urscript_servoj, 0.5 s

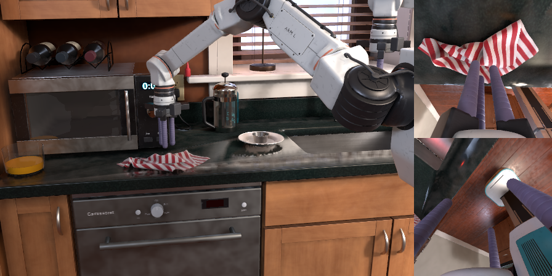R joints 132 24 78 111 96 101 -131, 435 16 1181, 0 0 -100, 0 -100 0, 116. L joints 128 19 -35 70 39 -69 -13, 611 629 987, 0 0 -100, 26 -97 0, 24. Torso joints 763. Camera -760 669 1401, 95 -12 -28, -13 -99 -2
servoj([2.3020, 0.4263, 1.3552, 1.9310, 1.6842, 1.7573, -2.2908]) # right
rq_move(0) # right
servoj([2.2282, 0.3371, -0.6095, 1.2186, 0.6765, -1.2007, -0.2213]) # left
rq_move(202) # left
set_torso([0.763])

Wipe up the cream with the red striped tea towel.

servoj([2.3022, 0.4274, 1.3553, 1.9325, 1.6844, 1.7572, -2.2902]) # right
servoj([2.1359, 0.3637, -0.5683, 1.2153, 0.6723, -1.0941, -0.2717]) # left
